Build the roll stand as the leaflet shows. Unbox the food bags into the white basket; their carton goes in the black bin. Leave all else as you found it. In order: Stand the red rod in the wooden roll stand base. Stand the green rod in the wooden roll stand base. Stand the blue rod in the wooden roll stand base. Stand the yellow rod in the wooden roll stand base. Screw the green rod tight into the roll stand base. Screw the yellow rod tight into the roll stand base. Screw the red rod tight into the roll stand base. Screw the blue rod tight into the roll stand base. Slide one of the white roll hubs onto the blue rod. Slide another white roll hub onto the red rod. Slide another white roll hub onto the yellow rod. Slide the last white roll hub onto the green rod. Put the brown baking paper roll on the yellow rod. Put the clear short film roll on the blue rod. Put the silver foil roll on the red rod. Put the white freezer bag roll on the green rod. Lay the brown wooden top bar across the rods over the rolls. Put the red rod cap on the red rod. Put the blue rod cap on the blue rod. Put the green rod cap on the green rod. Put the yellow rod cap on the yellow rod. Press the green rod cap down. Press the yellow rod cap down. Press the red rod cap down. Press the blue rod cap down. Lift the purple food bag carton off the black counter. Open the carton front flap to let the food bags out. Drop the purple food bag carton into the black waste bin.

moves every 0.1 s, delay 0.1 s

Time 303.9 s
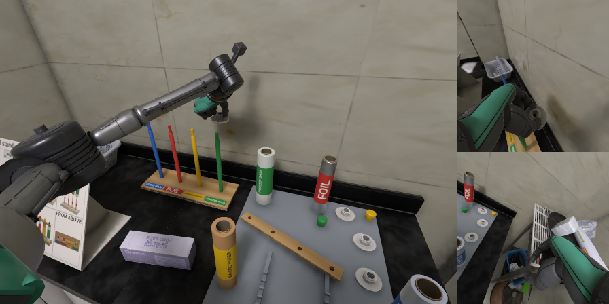C532 R608566267499600501562500578011t514528624i515565625m507544574r490541566l478539560e607526162 L483566414530582549585500448010t515470624i516436625m506455563r490457556l478458551e428547324 E529528

L444496514500501500500e467498487
L443498512e467498485
L443497511500501500500e470497485
L442498509e470496483
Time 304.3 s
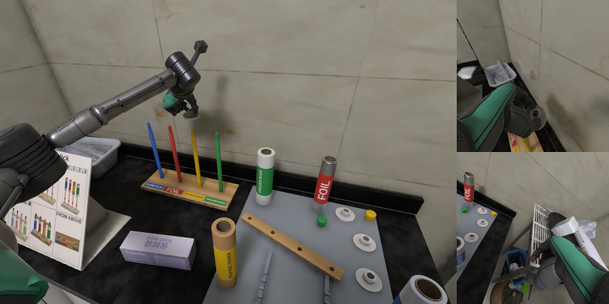C532 R608566267499600501562500578011t514528624i515565625m507544574r490541566l478539560e607526162 L460566420531582548584500446010t515470624i516436625m506455563r490457556l478458551e415546318 E529528

L442497508500501500500e472494483
L442497506
L443498504501501500500
L452503502
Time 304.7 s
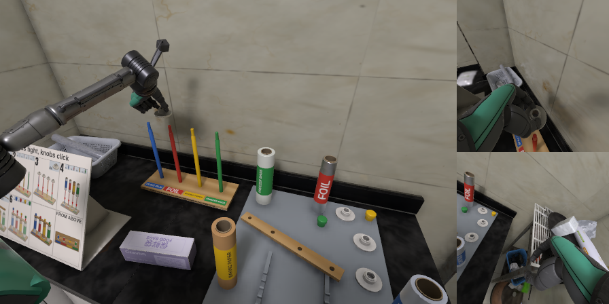C532 R608566267499600501562500578011t514528624i515565625m507544574r490541566l478539560e607526162 L436565422532581549584500445010t515470624i516436625m506455563r490457556l478458551e404543311 E529528

L465508501t502492498
L482511500
L494513500
L500511500
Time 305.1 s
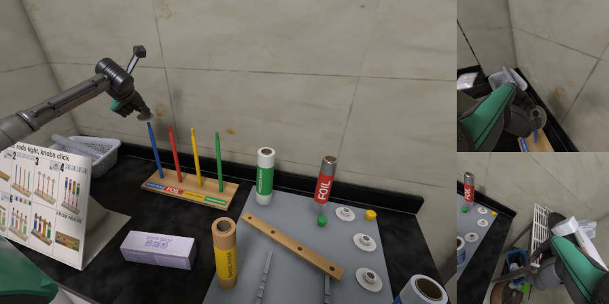C532 R608566267499600501562500578011t514528624i515565625m507544574r490541566l478539560e607526162 L430570423532581549584500445010t516470624i516436625m506455563r490457556l478458551e400543308 E529528

L501508500
hold
hold
L500500500
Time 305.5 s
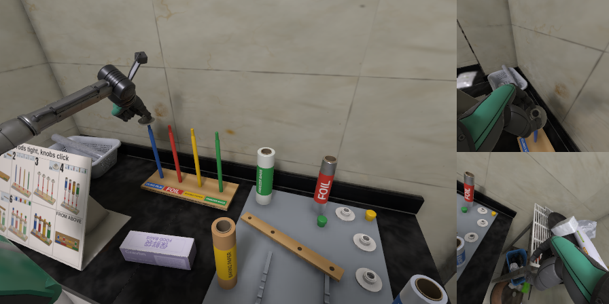C532 R608566267499600501562500578011t514528624i515565625m507544574r490541566l478539560e607526162 L430571423532581549584500445010t516470624i516436625m506455563r490457556l478458551e400544308 E529528

hold
hold
L500499502
L501499503
L501503503
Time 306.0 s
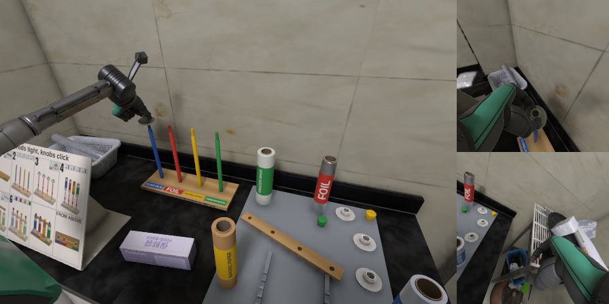C532 R608566267499600501562500578011t514528624i515565625m507544574r490541566l478539560e607526162 L430571423532581549584500445010t516470624i516436625m506455563r490457556l478458551e400544308 E529528

L500509501
L500517500
L499524500
L500535500
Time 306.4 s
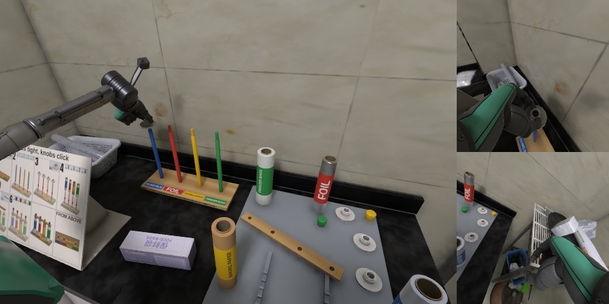C532 R608566267499600501562500578011t514528624i515565625m507544574r490541566l478539560e607526162 L430579424532581549584500445010t516470624i516436625m506455563r490457556l478458551e400545308 E529528

L500545499
L500553499499500500500
L499553501
L499552500
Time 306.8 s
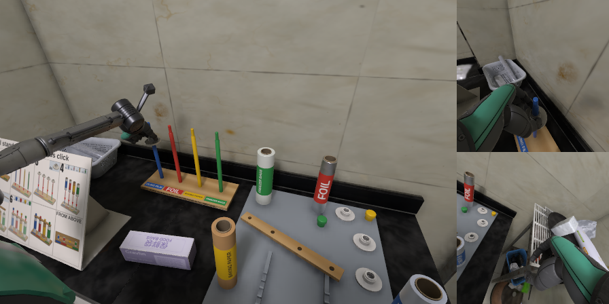C532 R608566267499600501562500578011t514528624i515565625m507544574r490541566l478539560e607526162 L430597424532582548584500445011t516471624i516436625m506455563r490457556l478458551e401550308 E529528

L499552500e508511504
L500552500
L500550500
L500545499
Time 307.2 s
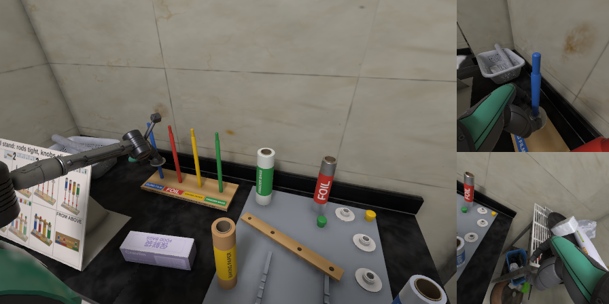C532 R608566267499600501562500578011t514528624i515565625m507544574r490541566l478539560e607526162 L430619424532582548584499445011t516471624i516436625m506455563r490457556l478458551e405556311 E529528

L500536500
L500525500
L500517499
L499509499
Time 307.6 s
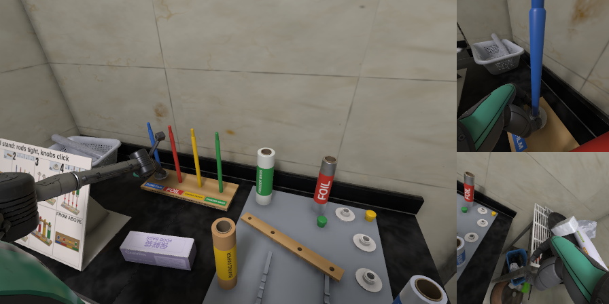C532 R608566267499600501562500578011t514528624i515565625m507544574r490541566l478539560e607526162 L430632423532582548584500445011t516471624i516436625m506455563r490457556l478458551e409561312 E529528

hold
L500500500
hold
L500499500t499493498i500505499
L500498500t500498500i500502500
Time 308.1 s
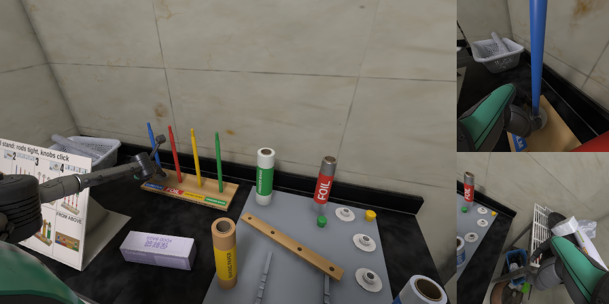C532 R608566267499600501562500578011t514528624i515565625m507544574r490541566l478539560e607526162 L430632423532582548584500445011t516471624i516436625m506455563r490457556l478458551e409561312 E529528

L499497499t500501500i500499500
Lt500501500
Lt500502500i500498500
Lt500502500i500498500
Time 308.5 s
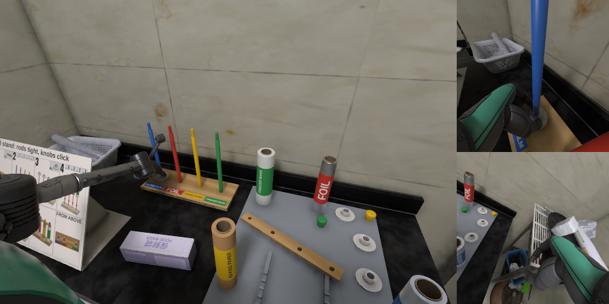C532 R608566267499600501562500578011t514528624i515565625m507544574r490541566l478539560e607526162 L430631423532582548584500445014t516473624i515434625m506455563r490457556l478458551e409561311 E529528

Lt500506500i500494500m500500502r500501501l500501501
Lt500506500m500501506r500503503l500501504
Li500496500r500502506l500501503
Li500498500m500500506l501501506
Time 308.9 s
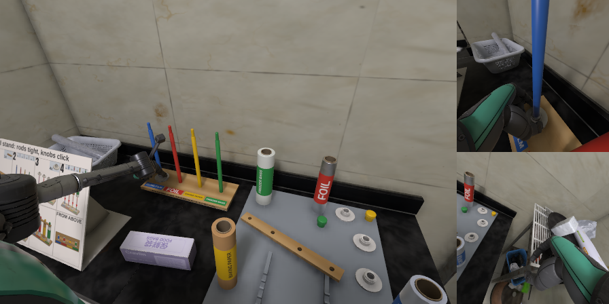C532 R608566267499600501562500578011t514528624i515565625m507544574r490541566l478539560e607526162 L430631423532582548584500445022t516479624i515428625m506456568r490460560l478460555e409561311 E529528

L498494496t499501500m500500506r500500503l501501504
L492478488r500500502l501501504
L488462483r500500502
L490451485m500500501r500500502
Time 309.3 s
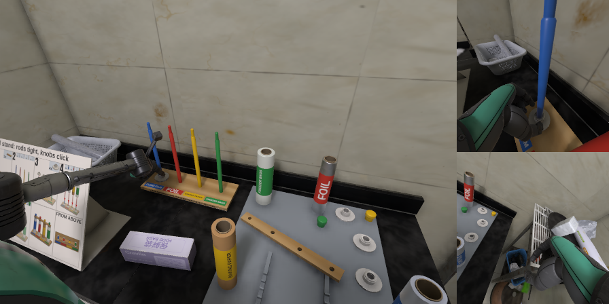C532 R608566267499600501562500578011t514528624i515565625m507544574r490541566l478539560e607526162 L427624419532582548584500445023t515480624i515427625m506457574r490460563l479461559e402556308 E529528

L495446490r500500502
L498444496r500500502
L500444499
L501444500
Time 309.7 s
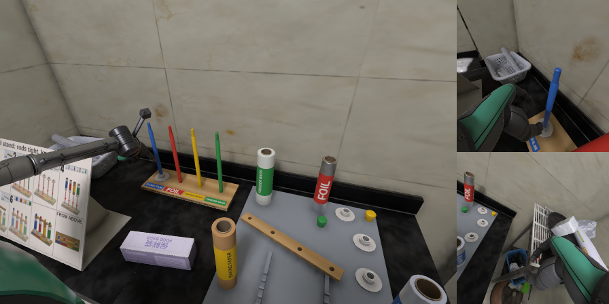C532 R608566267499600501562500578011t514528624i515565625m507544574r490541566l478539560e607526162 L426598417532582548584500445023t515480624i515427625m506457574r490460566l479461560e395548303 E529528

L501444498
L503445492501501499500
L507452483502502498500
L512467468503502498500
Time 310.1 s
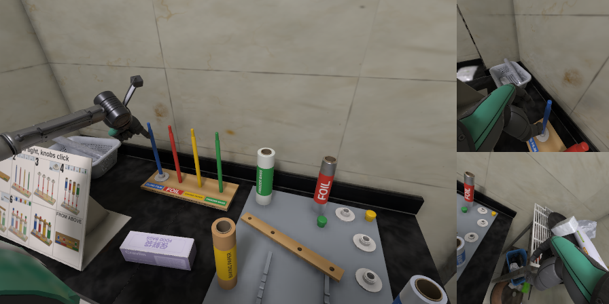C532 R608566267499600501562500578011t514528624i515565625m507544574r490541566l478539560e607526162 L427579413533580549583500444023t515480624i515427625m506457574r490460566l479461560e392542300 E529528

L517482456504503497500
L520493450506504496500e479481465
L521500448506504496500
L521504448505504495500
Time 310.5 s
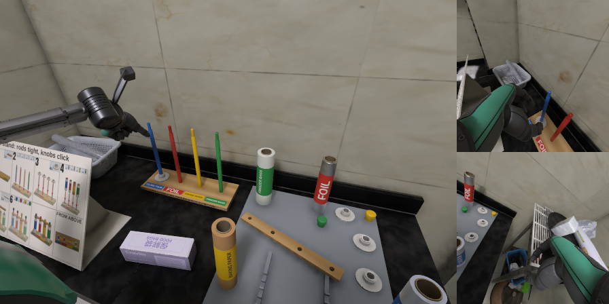C532 R608566267499600501562500578011t514528624i515565625m507544574r490541566l478539560e607526162 L435574394539575554581501441023t515480624i515427625m506457574r490460566l479461560e383534286 E529528

L520509451504504496500
L518517456504503496500
L515521466503503497500
L508514482
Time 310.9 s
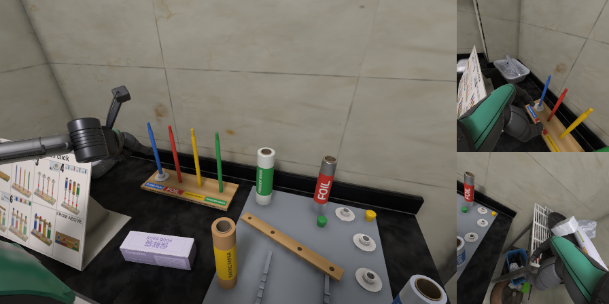C532 R608566267499600501562500578011t514528624i515565625m507544574r490541566l478539560e607526163 L442580375545569556578500437023t515480624i515427625m506457574r490460566l479461560e380529276 E529528

L502505494500501499500
L500501500
hold
R500498500
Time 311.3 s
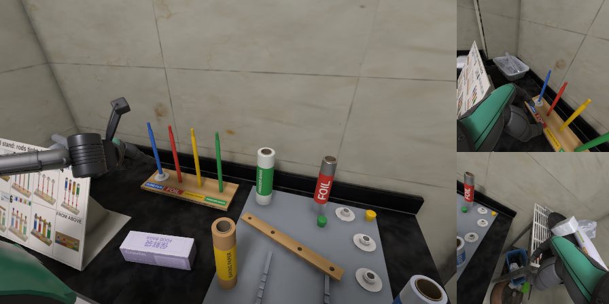C532 R608566267499600501562500578011t514528624i515565625m507544574r490541566l478539560e607526162 L442581375546569556578500437023t515480624i515427625m506457574r490460566l479461560e380529275 E529528

R500493500
R500487500
R500482500e503504503
R500482500e502500503
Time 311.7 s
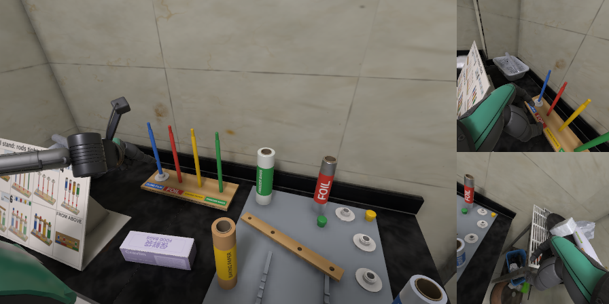C532 R608561267500600501562500578011t514528624i515565625m507544574r490541566l478539560e608527163 L442581375546569556578499437023t515480624i515427625m506457574r490460566l479461560e380529275 E529528

R500489500e500496501
Re500498500
hold
hold
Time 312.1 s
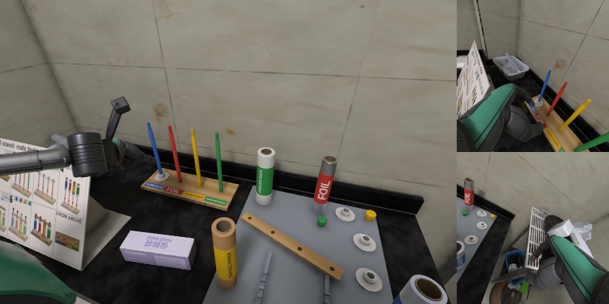C532 R608558267499600501562500578011t514528624i515565625m507544574r490541566l478539560e608526164 L442581375546569556578500437023t515480624i515427625m506457574r490460566l479461560e380529275 E529528

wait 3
R499500501
hold
R500500500
hold
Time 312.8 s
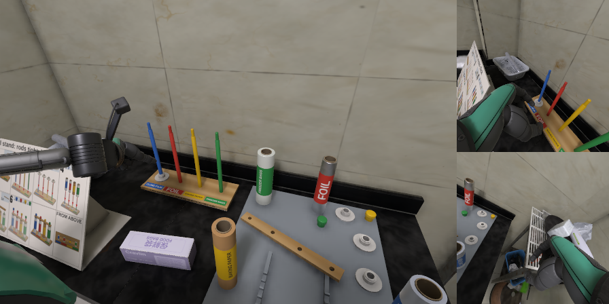C532 R608559267499600501562500578011t514528624i515565625m507544574r490541566l478539560e608527164 L442581375546569556578499437023t515480624i515427625m506457574r490460566l479461560e380529275 E529528

hold
hold
L500499499
hold
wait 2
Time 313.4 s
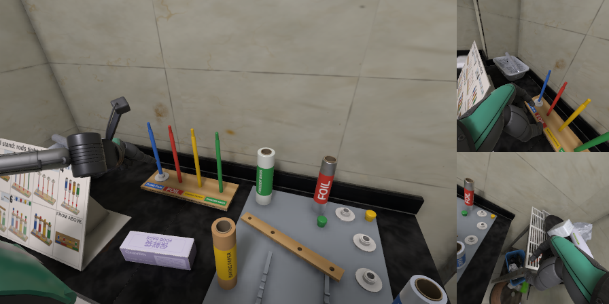C532 R608558267499600501562500578011t514528624i515565625m507544574r490541566l478539560e608527164 L442580375546569556578500437023t515480624i515427625m506457574r490460566l479461560e380529275 E529528

B500500499
B499499492
B497498481
B495498468
B494497457
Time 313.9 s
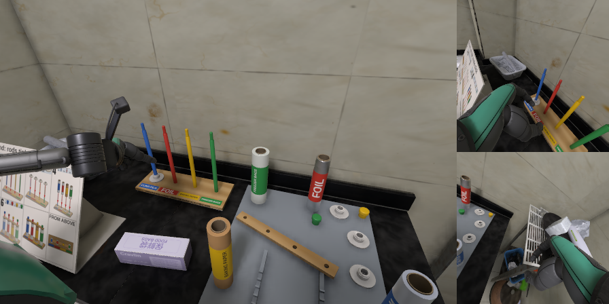C532 R608559267499600501562500578011t514528624i515565625m507544574r490541566l478539560e609527166 L442581375546569556577499437023t515480624i515427625m506457574r490460566l479461560e379529273 E529528

B492497446
B491496437
B489496430
B489495424
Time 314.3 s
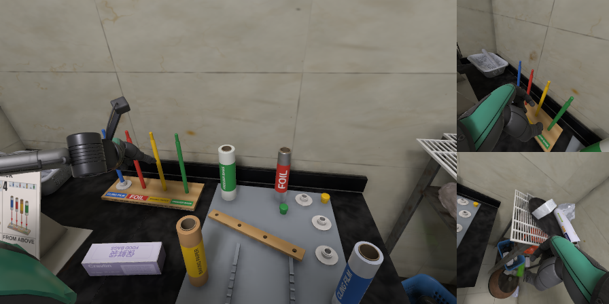C532 R608558267499600501562500578011t514528624i515565625m507544574r490541566l478539560e608527164 L442581375546569556577499437023t515480624i515427625m506457574r490460566l479461560e380529275 E529528

B488495420
B488495418
B488495418
L499500500501500500500 B488495419
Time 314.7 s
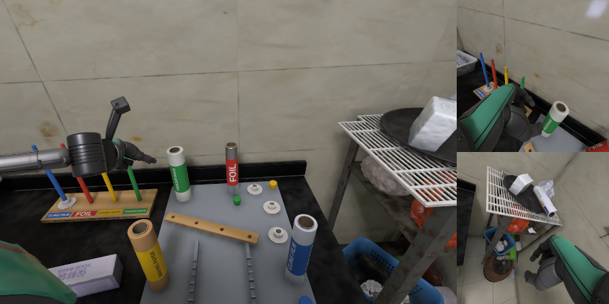C532 R608558267499600501562500578011t514528624i515565625m507544574r490541566l478539560e610527168 L442580375546569556578500437023t515480624i515427625m506457574r490460566l479461560e378529272 E529528

B489495422
B489496428
B491496435
B492496443
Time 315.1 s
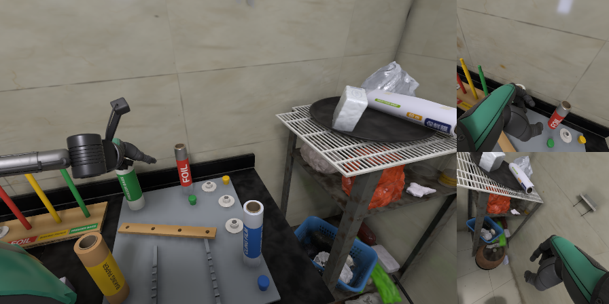C532 R608558267499600501562500578011t514528624i515565625m507544574r490541566l478539560e609527167 L442580375546569556578500437023t515480624i515427625m506457574r490460566l479461560e378529273 E529528

B493497453
B494498464
B497498475
L499500500 B499499487
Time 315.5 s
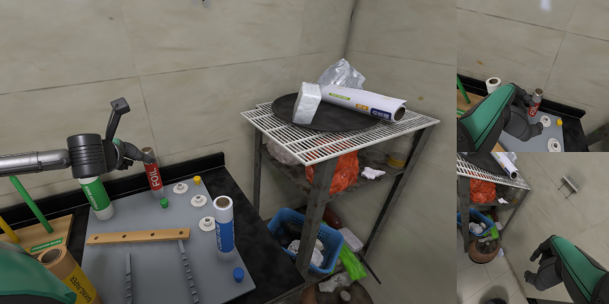C532 R608558267499600501562500578011t514528624i515565625m507544574r490541566l478539560e608527165 L442580375546569556578500437023t515480624i515427625m506457574r490460566l479461560e380529275 E529528

hold
hold
hold
hold
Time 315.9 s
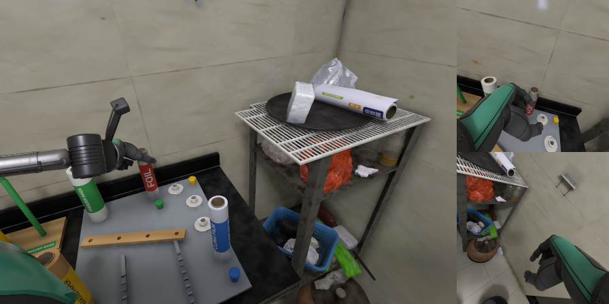C532 R608558267499600501562500578011t514528624i515565625m507544574r490541566l478539560e608527164 L442581375546569556578500437023t515480624i515427625m506457574r490460566l479461560e380529275 E529528

hold
hold
hold
L511510505500493500500i499499500
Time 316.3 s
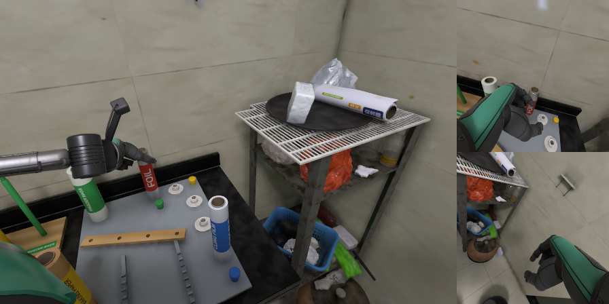C532 R608558267499600501562500578011t514528624i515565625m507544574r490541566l478539560e608527164 L442581375546569556578500437023t515480624i515427625m506457574r490460566l479461560e380529275 E529528

L522519510500485500500
L527525514500481500500
L525524516500480500500
L521523516500480500500
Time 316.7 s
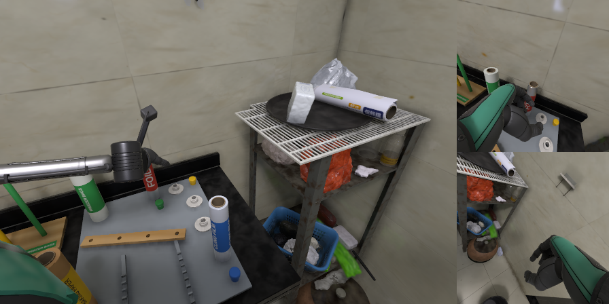C532 R608558267499600501562500578011t514528624i515565625m507544574r490541566l478539560e608527164 L452591381529569566592499460024t515480624i515426625m506457574r490460566l479461560e388540294 E529528

L517521515500480500500
L513521516500480501500
L510521517499479501500
L505520519499479500500
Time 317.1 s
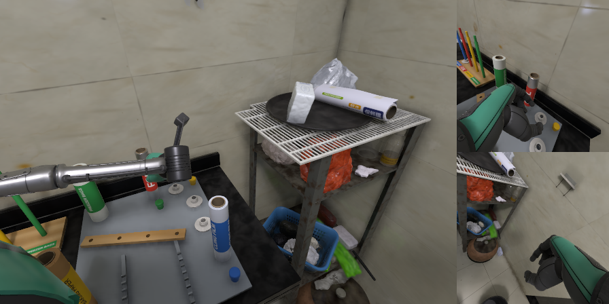C532 R608558267499600501562500578011t514528624i515565625m507544574r490541566l478539560e608527164 L456599388509569571599500488024t515480624i515426625m506457574r490460566l479461560e403552310 E529528

L501520520500480500500
L497521521501480500500
L494522522501480500500e535522513
L490523523500480500500e536525509
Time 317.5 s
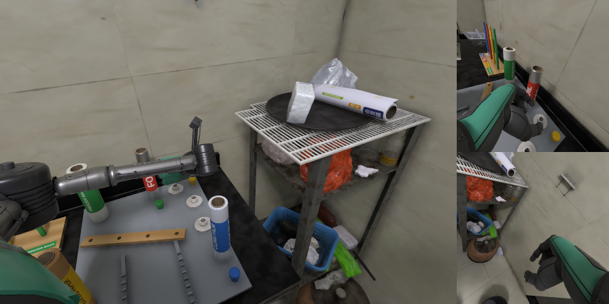C532 R608558267499600501562500578011t514528624i515565625m507544574r490541566l478539560e608527164 L455607396491569572599499513024t515480624i515426625m506457574r490460566l479461560e418561317 E529528

L487526522500481500500e537526506
L488528517500485500500e532523503
L490528511500490500500e526519500
L494524506500495500500e516514497
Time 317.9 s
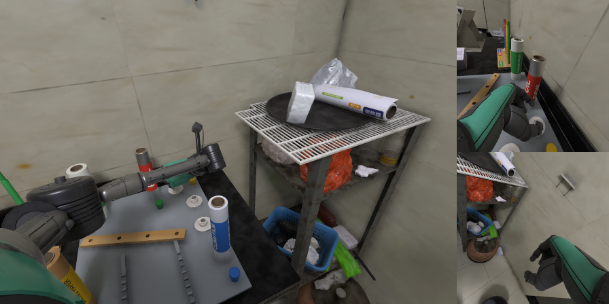C532 R608558267499600501562500578011t514528624i515565625m507544574r490541566l478539560e608527164 L449620403474570567593500536024t515480624i515426625m506457574r490460566l479461560e431571318 E529528

L497517502e509511497
L499512500e504508497
L500507500
L500503500
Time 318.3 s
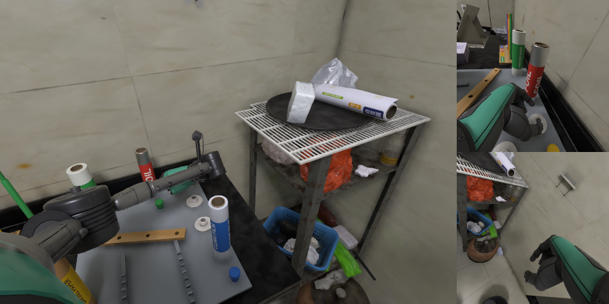C532 R608558267499600501562500578011t514528624i515565625m507544574r490541566l478539560e608527164 L449625403474570567593500536024t515480624i515426625m506457574r490460566l479461560e434574317 E529528

hold
hold
hold
L497513508
L495525515
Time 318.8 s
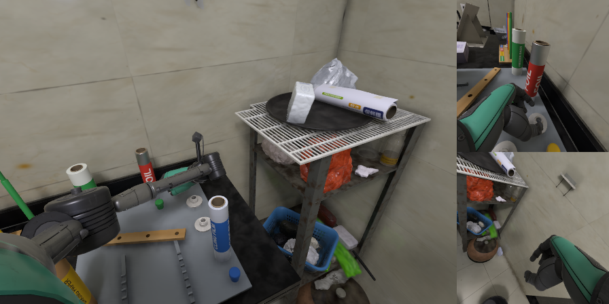C532 R608558267499600501562500578011t514528624i515565625m507544574r490541566l478539560e608527164 L449625403474570567593499536024t515480624i515426625m506457574r490460566l479461560e436575317 E529528

L496526512
L499518505
L500510500
hold
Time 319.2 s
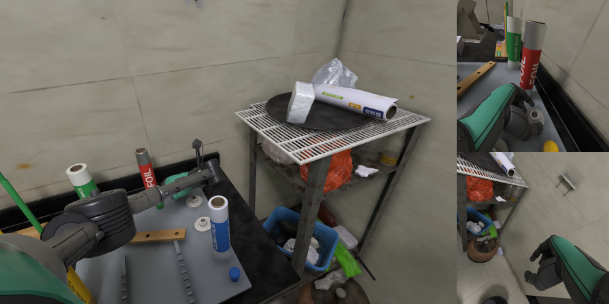C532 R608559267499600501562500578011t514528624i515565625m507544574r490541566l478539560e608527164 L447635407474570567593500536024t515480624i515426625m506457574r490460566l479461560e442577317 E529528

hold
hold
L500501501t500497500i500502500
L500502501t500491500i500508500
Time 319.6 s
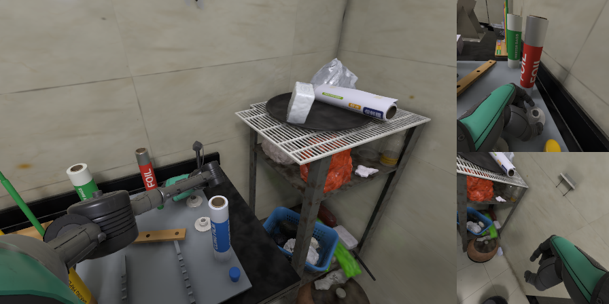C532 R608558267499600501562500578011t514528624i515565625m507544574r490541566l478539560e608527164 L447635407474570567593500536023t515479624i515427625m506457574r490460566l479461560e442577317 E529528

Lt500488500i500511500
Lt500493500i501509500
Lt501497499i501504499m500500499r500500499l500500499
Lt501493498i501507498m500500497r500500497l500500497
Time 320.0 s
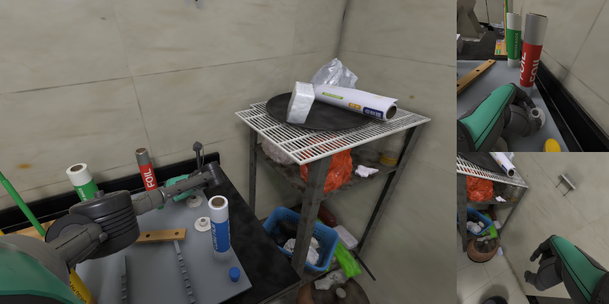C532 R608558267499600501562500578011t514528624i515565625m507544574r490541566l478539560e608527164 L447636407474570567593500536012t515472625i515434626m506457574r490460566l479461559e443577317 E529528

L500496500
L500480500t501491498i501507498m500500497r500500497l501500497
L499461500i501508498m500500497r500500497
L499448500m500500497r500500497l501499498
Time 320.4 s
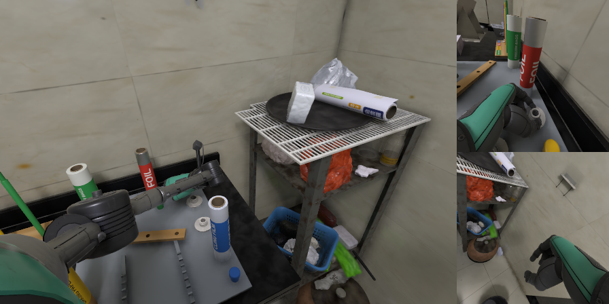C532 R608558267499600501562500578011t514528624i515565625m507544574r490541566l478539560e608527164 L447628407474570567593500536010t515471624i515435625m507456570r491460562l479461556e439575317 E529528

L499445500m500500497r500500497l500500498
L500445500
L501445501500502500500m500500497r500499497l500500498
L502448504500507500500e483481503
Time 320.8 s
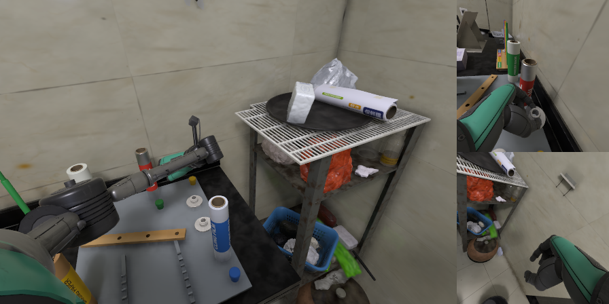C532 R608558267499600501562500578011t514528624i515565625m507544574r490541566l478539560e608527164 L447605408475570567594499535010t515471624i515435625m507456566r491460559l479461553e432568319 E529528

L501453506500511500500m500500497l500499498e480481501
L500466507500515500500m500499498r499499499e477485497
L500478506500518500500
L499484503501519500500
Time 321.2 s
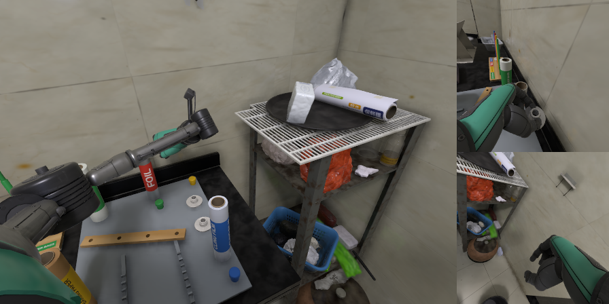C532 R608559267499600501562500578011t514528624i515565625m507544574r490541566l478539560e608527164 L448590410489570571599499516011t515471624i515435625m507456563r490459557l479460552e422562318 E529528

L497486499501519500500m500499499r500498499l500499500
L495487494500519500500
L493486490500519500500
L491484486500520500500
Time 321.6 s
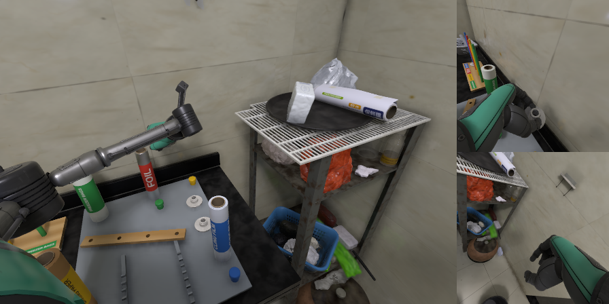C532 R608559267499600501562500578011t514528624i515565625m507544574r490541566l478539560e608527164 L448585409506569572600500492011t515471624i515435625m507455563r490457556l478459551e408557312 E529528

L489482482500520500500
L486480478500519499500
L485479473500519499500
L483476469500519500500
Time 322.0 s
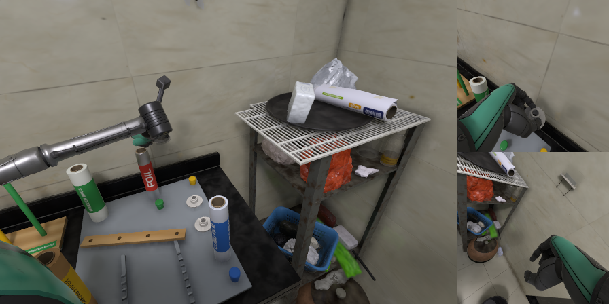C532 R608558267499600501562500578011t514528624i515565625m507544574r490541566l478539560e608527164 L443576400528569567592499462011t515471624i515435625m507455563r490457556l478459551e392543299 E529528

L481474465500519500500e470446446
L480473463499518500500e478447441
L481474465499516499500
L488483478500510499500
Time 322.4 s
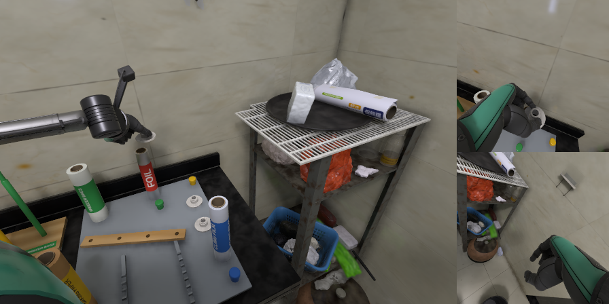C532 R608558267499600501562500578011t514528624i515565625m507544574r490541566l478539560e608527164 L437567387542569559581500442011t515471624i515435625m507455562r490457556l478459551e382522277 E529528

hold
L499500500
hold
hold
